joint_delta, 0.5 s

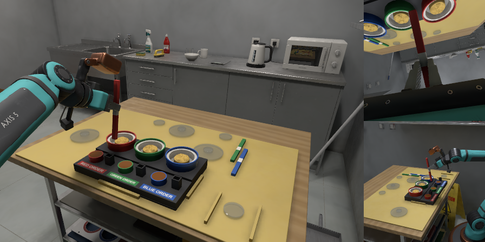R joints -23 -39 123 -36 46 43, 441 56 254, 85 -10 -51, 12 99 0, 15. Camera -148 -383 527, 86 31 -41, 35 -94 2

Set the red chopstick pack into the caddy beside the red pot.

R361473603227497794498
